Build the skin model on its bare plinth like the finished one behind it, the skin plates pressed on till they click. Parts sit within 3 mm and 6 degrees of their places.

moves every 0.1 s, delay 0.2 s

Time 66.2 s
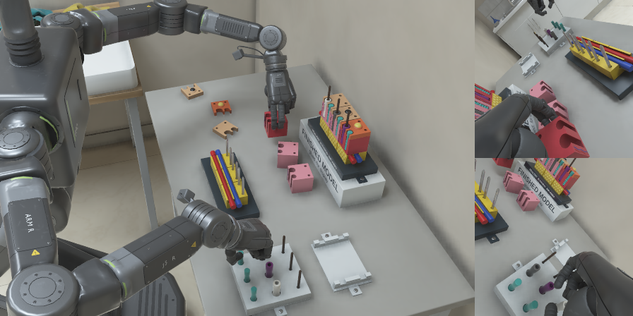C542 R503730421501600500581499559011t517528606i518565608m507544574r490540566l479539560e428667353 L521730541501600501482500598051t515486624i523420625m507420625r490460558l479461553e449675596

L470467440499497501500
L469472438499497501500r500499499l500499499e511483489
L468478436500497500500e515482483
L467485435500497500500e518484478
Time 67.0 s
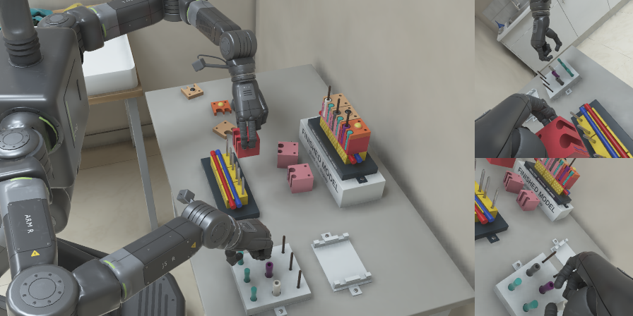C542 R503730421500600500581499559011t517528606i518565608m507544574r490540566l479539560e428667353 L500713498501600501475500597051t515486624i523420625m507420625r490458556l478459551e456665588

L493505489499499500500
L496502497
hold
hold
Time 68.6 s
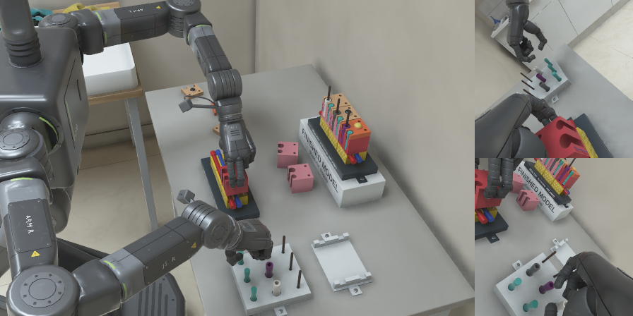C542 R503730421500600500581499559011t517528606i518565608m507544574r490540566l479539560e428667353 L494731485500600501473500596051t515486624i523420625m507420625r490457556l478458551e461672580

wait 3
Lt500491499i500504500m500505499
L499498501t501500500i500500501m500501500
Lt500501500i500499500m500499500
L499496501t500501500i500499500m500498500
L499489501t500502500i500498500m500498500
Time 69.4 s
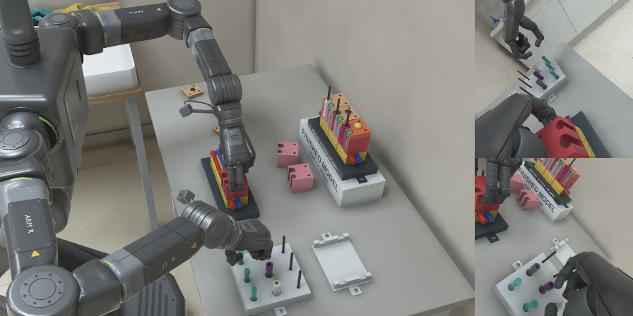C542 R503730421500600500581499559011t517528606i518565608m507544574r490540566l479539560e428667353 L494734485501600500473500596053t515487624i524419626m507419625r490457556l478458551e461674580

L499481501500499500500t500502500i500497500m500497500
L501475503500497500500t500508500i500492500m500492500r500501504l501502502
L505475507500494500500t500512500i500488500m500489500l500501503
R499499501 L516482518500486500500t500510500i500491500r500502507l501502505
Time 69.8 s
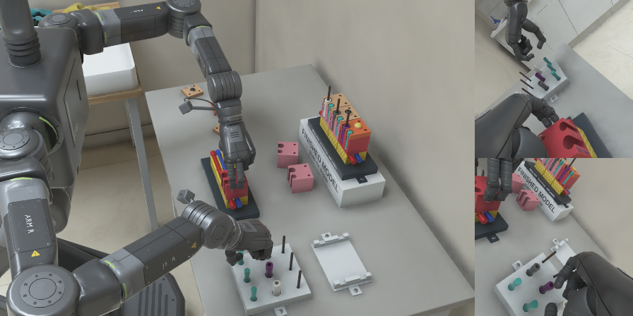C542 R503730421500600500581499559011t517528606i518565608m507544574r490540566l479539560e428667353 L494729485501600501472500596058t515490624i524416626m507416625r490457556l478458551e461671581

L526491529500477500500e492489514
L534501538500469500500m499498500r500499503l500500502
L538507541500466500500r500500502l500500502
L539512542500465500500r500500502
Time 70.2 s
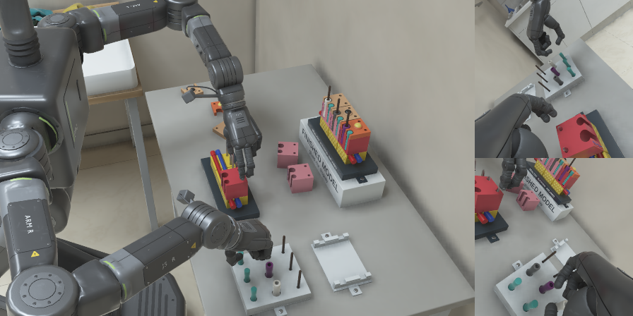C542 R503730421500600500581499559011t517528606i518565608m507544574r490540566l479539560e428667353 L499724490500600501457499590079t515500624i524406626m507406625r490459562l478460556e459668584

L539515542500465500500r500501503
L538517542500465499500r500500501l501500501
L538519542500466499500r500501501l501500501
L536520540500467499500e502509496
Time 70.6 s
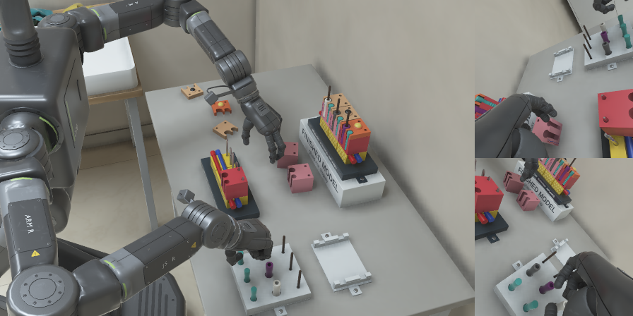C542 R503730421500600500581499559011t517528606i518565608m507544574r490540566l479539560e428667353 L516729508500600500418500558080t515501624i524406626m506406625r490459566l478460558e456670589

L533519536500470500500
L524516527500477500500l500500501
L516512518500485500500
L507505508500492499500
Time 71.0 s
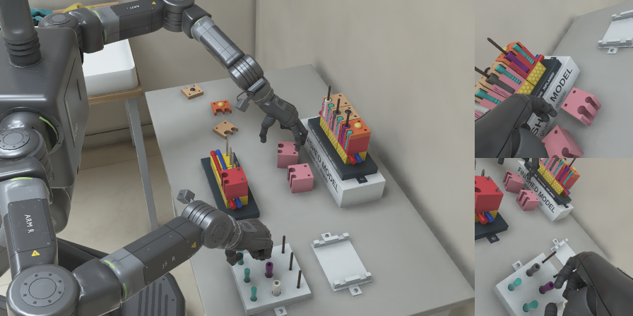C542 R503730421501600500581499559011t517528606i518565608m507544574r490540566l479539560e428667353 L529735521500600500403500523080t515501624i524406626m506405625r490460566l479461559e456672588

L502501503
hold
hold
L499509501t500494500i500505500m500506500
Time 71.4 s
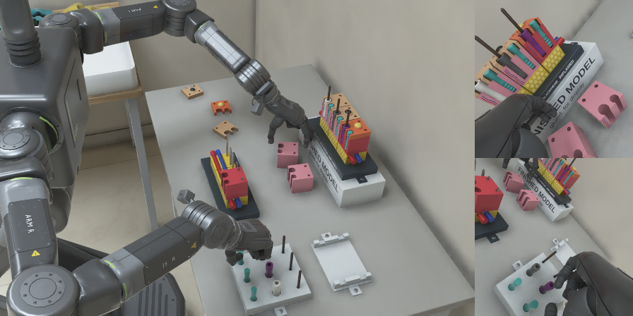C542 R503730421500600500581499559011t517528606i518565608m507544574r490540566l479539560e428667353 L533739525500600500400500509080t515501624i524406626m506405625r490460566l479461560e457674586

L499518501501500500500t500488500i500510500m500511500
L498523501t500488500i500511500m500512500
L499519500t500488500i500511500m500512500
L499511500t500490500i500511500m500510500
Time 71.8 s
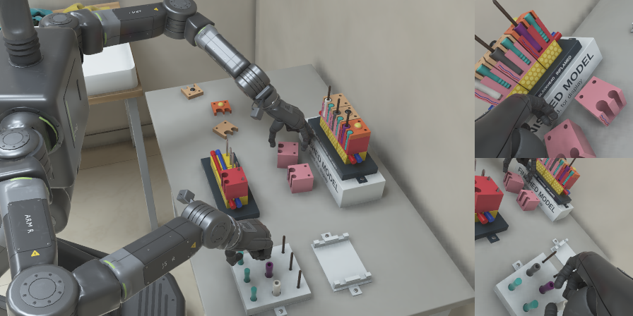C542 R503730421500600500581499559011t517528606i518565608m507544574r490540566l479539560e428667353 L533744526500600501400500509061t515491624i524415626m506415625r490460566l479461560e457677585

Lt500497500i500501500m500501500r500500499l500500499
Lt501491499i500502499m500503499r500500497l500500498
L498501501t501483498i499504499m500506498l501500497
Li499506499r500500497
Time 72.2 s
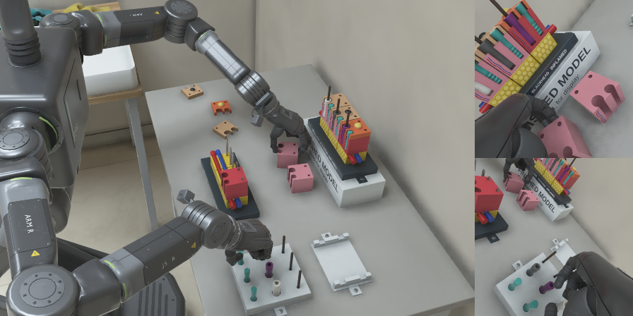C542 R503730421501600500581499559011t517528606i518565608m507544574r490540566l479539560e428667353 L533747525500600501400500509053t515487624i524419625m506419625r490460565l478460559e457679585

L499499501t501483497i499510499m500511498r500500497l501499498
L498494501r500500497l501500498
L496486499r500500497l500500498
L489472494500498499500m500510498r500500497l500500498e500484504
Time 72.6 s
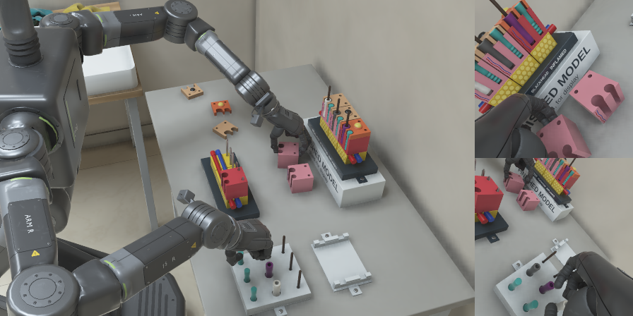C542 R503730421500600500581499559011t517528606i518565608m507544574r490540566l479539560e428667353 L533747525500600501400500509051t515485624i523419625m506420625r490460562l479460556e457679585

L481460488500495499500
L471452482501493500500r500499497l500499498
L464450477501491500500
L458451473501490500500
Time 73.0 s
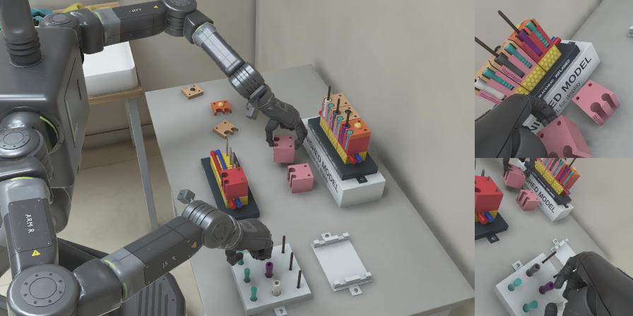C542 R503730421500600500581499559011t517528606i518565608m507544574r490540566l479539560e428667353 L528737522501600501400501505051t515486624i523420625m506420625r490460559l479460554e457674586

L455455471501489500500r500499499l500499498e509476488
L452461469501488501500e513477480
L449468468501487501500e515481474
L450482468501487501500r500498499e517490468
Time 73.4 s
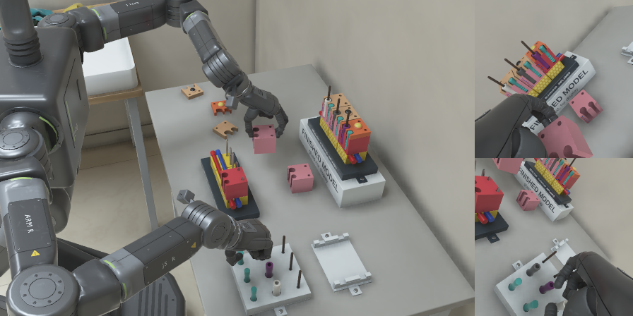C542 R503730421500600500581499559011t517528606i518565608m507544574r490540566l479539560e428667353 L511718511501600502401501490051t515486624i523420625m506420625r490459557l478458551e460664583

L455495472501489501500e516497467
L466506479501492501500e513503472
L479508487501495501500
L489506495
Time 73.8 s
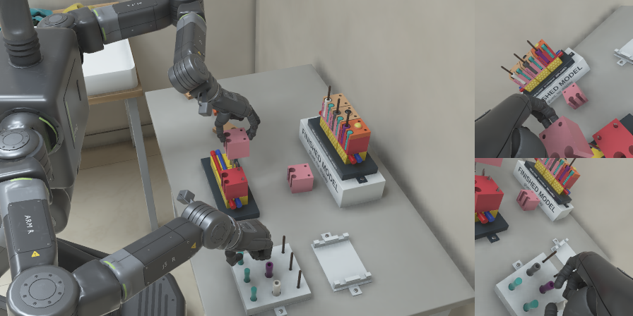C542 R503730421500600500581499559011t517528606i518565608m507544574r490540566l479539560e428667353 L494714500500600503403501475051t515486624i523420625m506420625r490457556l478458551e465662572

hold
L498499501
hold
hold
L499500501501500499500
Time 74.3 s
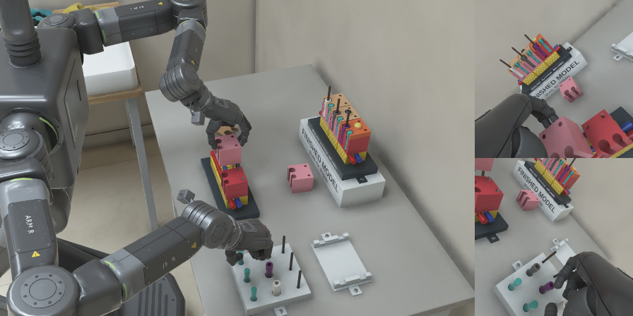C542 R503730421500600500581499559011t517528606i518565608m507544574r490540566l479539560e428667353 L492716499499600504404501473051t515486624i523420625m506420625r490457556l478458551e466663569

L499502501501501499500
L499505502501501499500
L499510502
L499518501
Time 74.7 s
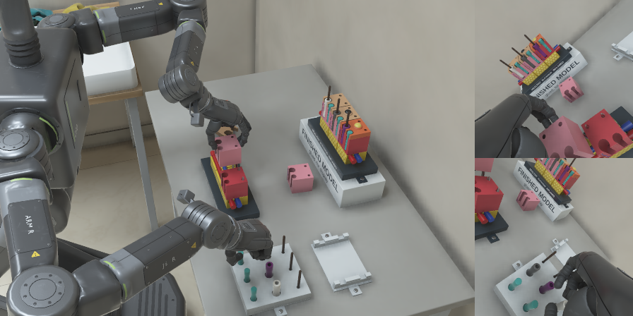C542 R503730421500600500581499559011t517528606i518565608m507544574r490540566l479539560e428667353 L492717499500600505403502474051t515486624i523420625m506420625r490457556l478458551e466664569

L499526501
L499530501
L499530501e500515497
L499522501500500499500
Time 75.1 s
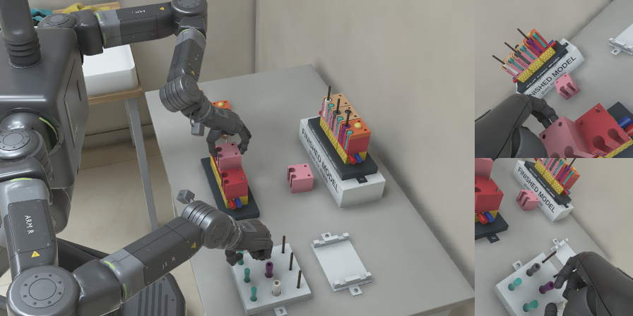C542 R503730421500600500581499559011t517528606i518565608m507544574r490540566l479539560e428667353 L492726499500600505403502474051t516486624i523420625m506420625r490457556l478458551e466669569

L499513501
Lt500482497i500508499r499500500
hold
hold
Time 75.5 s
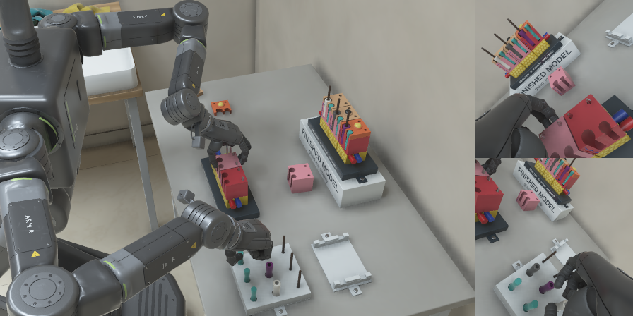C542 R503730421501600500581499559011t517528606i518565608m507544574r490540566l479539560e428667353 L492732499501600505403503474051t516486624i523420625m506421625r490457556l478458551e466672568

Lt500486499i500506500m500507499
Lt500495500i500502500m500502500
L499500501t500501500i500499500m500499500
L499498501t500501500i500499500m500499500
L499492501t500502500i500498500m500498500
L499485501t500502500i500498500m500498500
L503478501t500505500i500494500m500495500r500501501l500501501
L509476502t500510500i500489500m500490500r500501502
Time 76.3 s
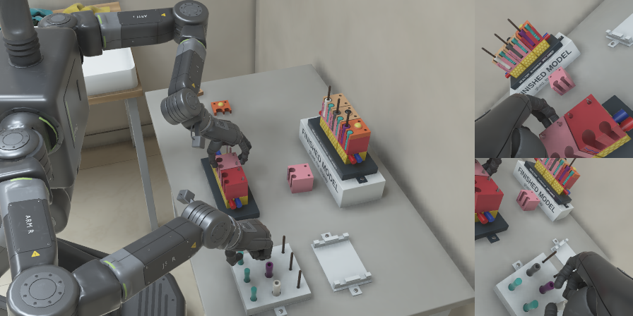C542 R503730421500600500581499559011t517528606i518565608m507544574r490540566l479539560e428667353 L492732499501600505403502474055t515489624i524418625m506419625r490457556l478458551e466672568

L524480503499501500500t500510500i500490500m500489500r500502506l500501504
L540489504498502500500r500501504l501503505e499490503
L555499505498503500500l501501506
L563508506498504500500i500499500r501502503
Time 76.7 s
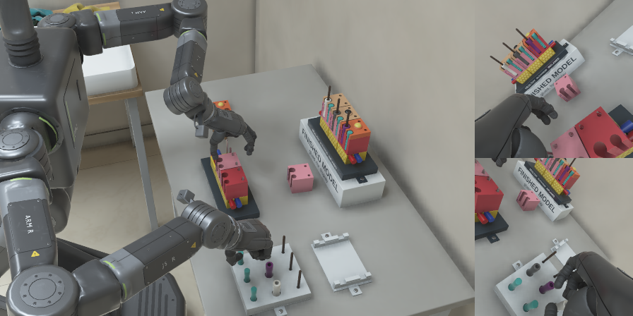C542 R503730421501600500581499559011t517528606i518565608m507544574r490540566l479539560e428667353 L498724499501600505403502475076t515499624i524407625m506408625r490459560l478460553e466667570

L565515506498504500500r501502503l500499503
L564520506497503500500r500501503e504512487
L559524505498503499500e505513482
L551527504498503499500r500499502l501501501e504515482
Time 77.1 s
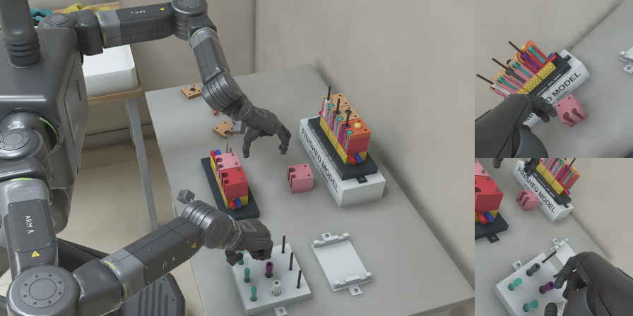C542 R503730421500600500581499559011t517528606i518565608m507544574r490540566l479539560e428667353 L521727501500600502402500479079t515501624i524406625m506406625r491461564l478460559e467670567

L533525503
L519520502499501499500r500499501
L507511501
hold
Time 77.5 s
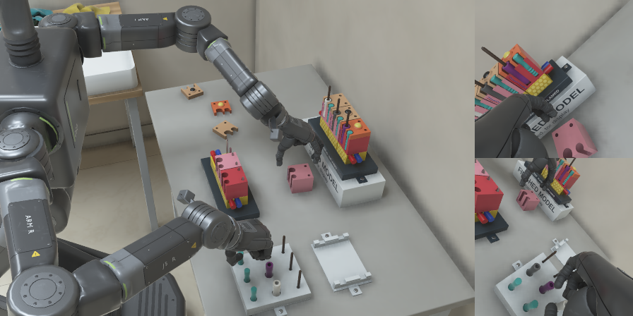C542 R503730421500600500581499559011t517528606i518565608m507544574r490540566l479539560e428667353 L539737502500600500402500482079t515501624i524406625m506406625r490460566l479461560e468675561

hold
hold
Rt500500501i499501502
Rt501494509i498509511
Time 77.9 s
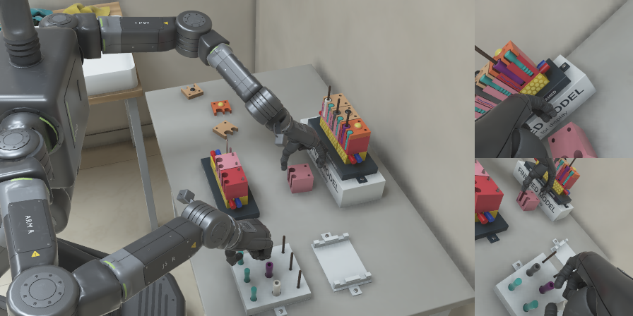C542 R503730421501600500581499559011t517528606i518565608m507544574r490540566l479539560e428667353 L540739502500600500402500483079t515501624i524406625m506406625r490460566l479461560e468676561

Rt501479517i497524517
Rt501469516i499532513
Rt498468507i500525505
Ri501516498
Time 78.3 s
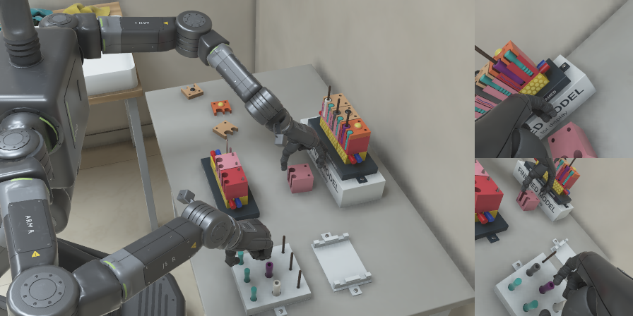C542 R503730421500600500581499559043t519509623i514590625m507544574r490540566l479539560e428667353 L540739502500600500402500483079t515501624i524406625m506406625r490460566l479461560e468676561

Rt497490498
Ri500503499
hold
hold
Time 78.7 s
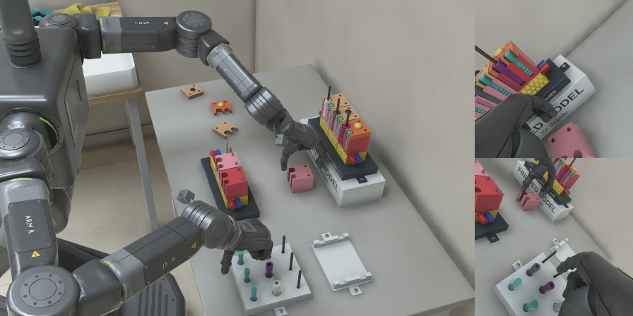C542 R503730421500600500581499559072t515488623i515606623m507544574r490540566l479539560e428667353 L540739502500600500402500482079t515501624i524406625m506406625r490460566l479461560e468676561

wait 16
Rt500506502i500494502 L499508501t500497500i500502500m500502500
Rt500512502i500487502 L498518501t500491500i500508500m500507500
Rt500515501i500484501 L498523501t500487500i500512500m500512500
Ri500489500 L499519501t499487500i500512500m500512500
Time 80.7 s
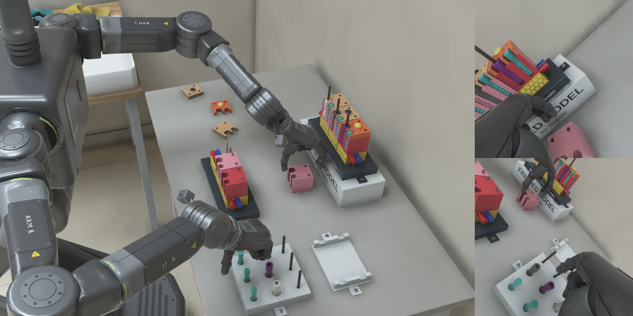C542 R503730421500600500581499559063t515494625i515599626m507544574r490540566l479539560e428667353 L540742502500600500402500482073t515497624i524409625m506408625r490460566l479461560e468677561

Rt500508499i500491499 L500511501t500488500i500512500m500512500
Rt500510500i500489500 Lt500498500i500501500m500501500
Rt500513500i500488500 Lt501493500i499502500m500501500r500500498l500499498
Rt500512500i500488500 L498501501t501485499i499505500m500504499r500500497l501500497
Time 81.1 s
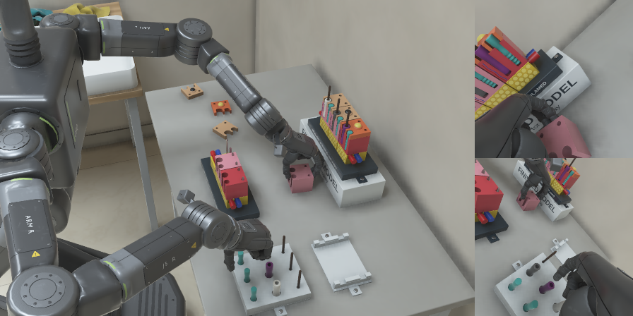C542 R503730421500600500581499559041t515508624i515583625m507544574r490540566l479539560e428667353 L540747502501600500402501482053t515488624i524420625m507420626r490460566l479461560e468680560

Rt500510500i500489500 Lt501484498i499507499m500507498l501500497
Rt500509500i500495500 L499499501t501483497i499511499m500510498r500500497l501500497
Rt500501500i500499500 L498493501r500500497
Rt500503499i500493499r500500499l500500499 L496485502l500500498e501489504
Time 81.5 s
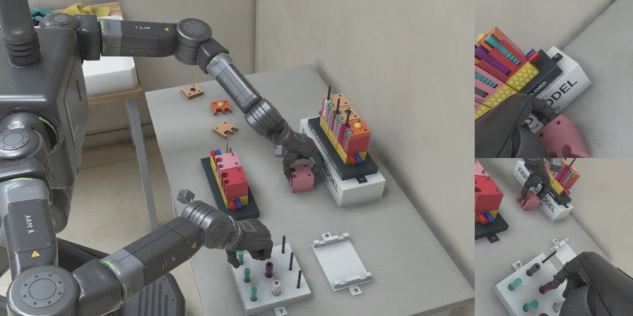C542 R503730421500600500581499559021t515521625i515570625m507544574r490540566l479539560e428667353 L540747502500600500402501483051t515485624i523419625m507419625r490460562l479461556e468681560

Rt500501500i500497500r500499500l500499500 L487471504r500500497l500500498
Rt500504499i500497499 L475460506500499500500
Rt501510498i501493498m500500498r500500498l500500498 L463452508500498500500t501482497r500499497l500499498
Rt500501500i499500500m499500500r500501500l500501500 L455450509501497500500e492472528
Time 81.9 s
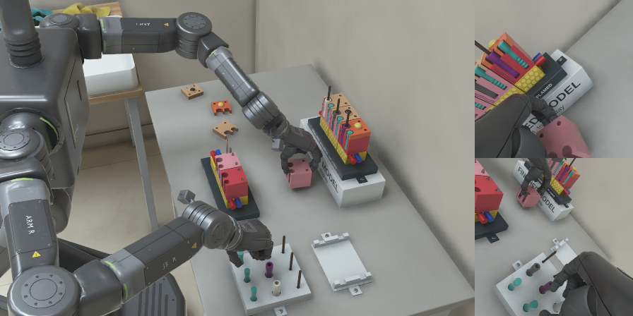C542 R503730421500600500581499559017t515524624i515567625m507544574r490540566l479539560e428667353 L536739503500600500402501482051t515486624i523420625m507420625r491460559l479461554e467675565

Rt500504499i500496499m500500499r500501499l500501499 L448452510501497501500e491472526
Rt499497501i499505501m500500502r500500502l500500501 L444455511501497501500r499499499l500499499e489474526
Rm500500501r500500501 L441461512501497501500e488479525
L439469513501497501500e488482522
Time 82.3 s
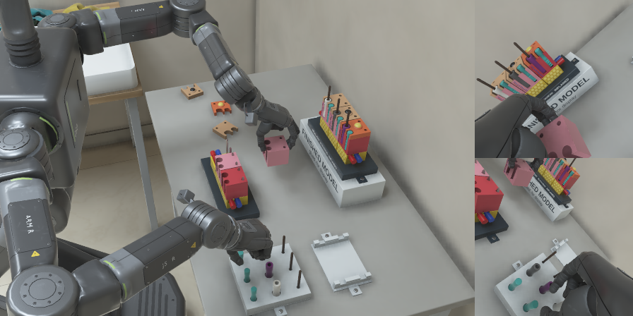C542 R503730421501600500581499559010t515528623i515563624m506544573r490541565l479539559e428667353 L520723506501600501402501479051t515486624i523420625m507420625r491459557l479460552e465667573

L438483513501496501500r500498499l500499499e490489517
L443495512501496501500
L456505509
L472508506501499501500
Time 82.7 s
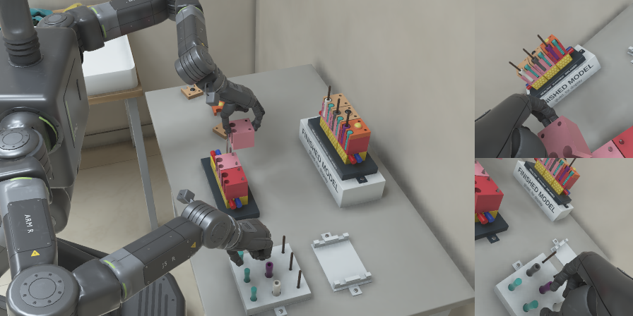C542 R503730421500600500581499559014t515526624i515567625m506544574r490540566l478539559e428667353 L497713511501600502403501474051t515486624i523420625m507420625r490458556l478458551e460661581

L487506503
hold
hold
hold
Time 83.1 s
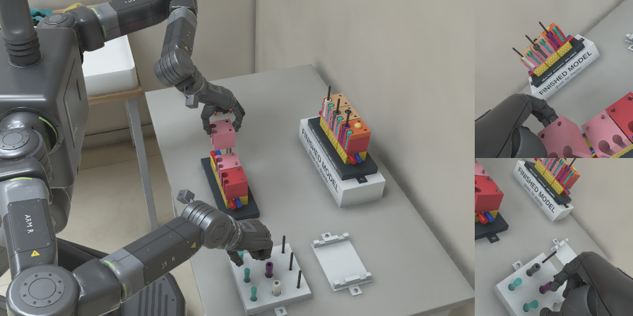C542 R503730421500600500581499559014t515526624i515567625m506544574r490540566l478539559e428667353 L488716512500600503404501473051t515486624i523420625m507420625r490457556l478458551e459662584

hold
L498499501
R499499502
hold
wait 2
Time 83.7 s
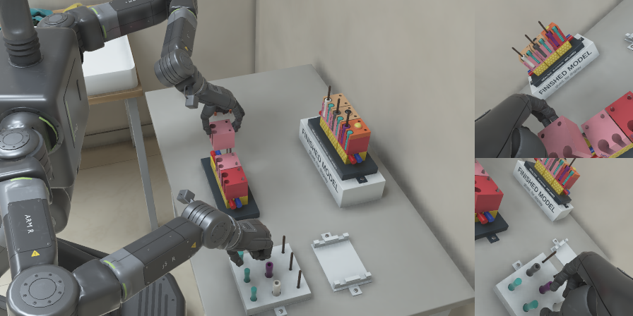C542 R503730422500600500581499559014t515526624i515567625m506544574r490540566l478539559e429667353 L488716512500600503404501473051t515486624i523420625m507420625r490457556l478458551e459662584

L499501501500499499500
L499503501501499498500
L499507501
L499511501
L499519501
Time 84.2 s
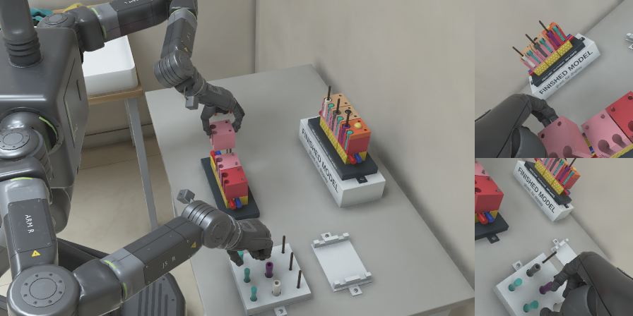C542 R503730422500600500581499559014t515526624i515567625m506544574r490540566l478539559e429667353 L488717513501600504404502472051t515486624i523420625m507420625r490457556l478458551e460663583

L499526501e501513499
L499530501e501515498
L499529502e500515499
L499522501e500513499
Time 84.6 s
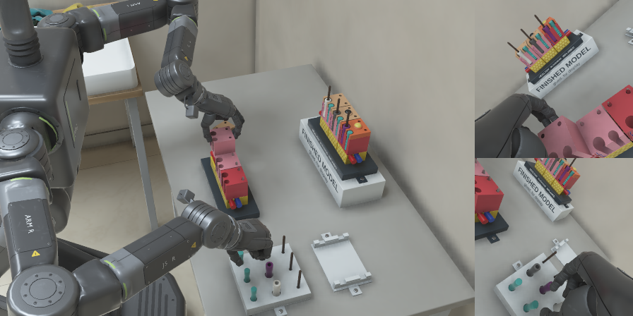C542 R503730422500600500581499559014t515526624i515567625m506544574r490540566l478539559e429667353 L488724512501600504404502472051t515486624i523420625m507420625r490457556l478458551e460667583

L499513501e500508499
L499505501t500482498i500509499m499508499
R499498501
hold
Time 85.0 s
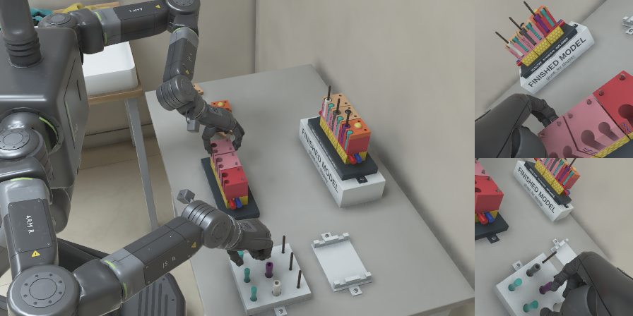C542 R503730422500600500581499559014t515526624i515567625m506544574r490540566l478539559e429667353 L488733512502600504404502472051t515486624i523420625m507420625r490457556l478458551e460672582

hold
R499506501 Lt501491499i500505500m500504499
R499513501 Lt501500500i499500500m500501500
R499519501 L499499501t500501500i500499500m500499500
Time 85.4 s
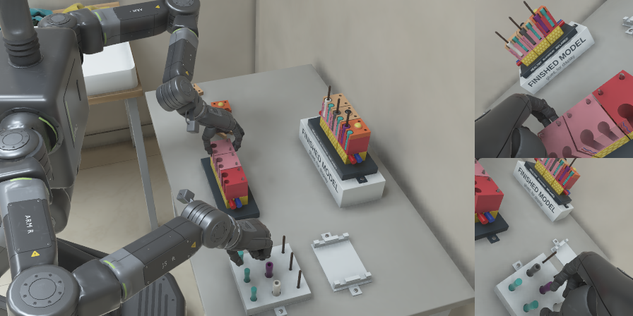C542 R503730422500600500581499559014t515526624i515567625m506544574r490540566l478539559e429667353 L488733512502600504404503472051t514486624i524420625m506420625r490457556l478458551e460672582

R500517501499501500500 L499497501t500501500i500498500m500498500
R500511501 L499490501t500502500i500498500m500498500
R499504501 L499482502t500502500i500497500m500497500
L499479507499497500500t500508500i500492500m500492500r500501504l501502502
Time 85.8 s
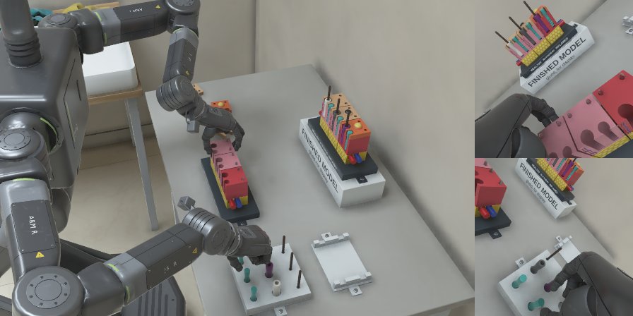C542 R503737422500600500581500558014t515526624i515567625m506544574r490540566l478539559e430669354 L488733512501600504404502472055t515488624i524418626m507418625r490457556l478458551e460671582

L498483514500492500500t500508500l500501502
L498491529499483500500r500502507l501502506e491495514
L498498545500475500500l500501504e486499520
L498504558499468500500r500499503e480502527
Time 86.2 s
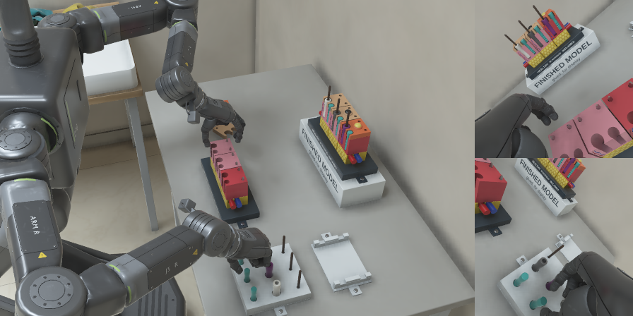C542 R503737422500600500581500558014t515526624i515567625m506544574r490540566l478539559e430669354 L488727515501600503405502468068t515494625i524411626m507411625r490458559l478459553e459669584

L497509562499465500500r500500502l500500502e479497527
L497511564499463500500r500500502e479489525
L497511564500463500500e479487523
L497512564500464500500r500501501l500500501e476496524
